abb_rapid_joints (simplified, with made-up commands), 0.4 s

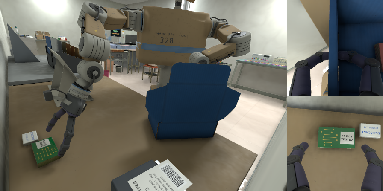R joints 88 35 -123 58 -55 -17 -97, 538 -512 42, 30 -43 -85, -82 -57 0, 121, tips 0 -69 146, 0 69 147. L joints 78 -8 -115 83 -71 -45 -84, 435 54 9, 57 6 -82, 4 -100 -4, 4, tips 0 12 129, 0 -9 130. Torso joints 520. Base. Camera 928 -316 352, -91 16 -38, 14 99 8
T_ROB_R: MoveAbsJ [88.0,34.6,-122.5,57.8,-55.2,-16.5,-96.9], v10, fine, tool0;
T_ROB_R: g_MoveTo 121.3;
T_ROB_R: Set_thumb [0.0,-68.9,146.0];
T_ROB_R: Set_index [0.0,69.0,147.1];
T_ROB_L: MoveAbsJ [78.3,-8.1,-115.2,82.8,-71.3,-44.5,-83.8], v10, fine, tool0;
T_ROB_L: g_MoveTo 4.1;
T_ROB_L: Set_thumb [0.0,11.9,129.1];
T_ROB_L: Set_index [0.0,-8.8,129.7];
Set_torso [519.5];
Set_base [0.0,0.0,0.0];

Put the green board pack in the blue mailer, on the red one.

T_ROB_R: MoveAbsJ [83.0,31.3,-124.1,47.2,-49.7,-12.4,-100.4], v150, fine, tool0;
T_ROB_R: g_MoveTo 110.0;
T_ROB_R: Set_thumb [0.0,-63.5,146.2];
T_ROB_R: Set_index [0.0,61.2,146.8];
T_ROB_L: MoveAbsJ [78.2,-8.2,-115.3,82.6,-71.2,-44.6,-83.8], v10, fine, tool0;
T_ROB_L: g_MoveTo 0.1;
T_ROB_L: Set_thumb [0.0,0.4,122.4];
T_ROB_L: Set_index [0.0,11.2,114.7];
Set_base [0.1,0.0,0.0];
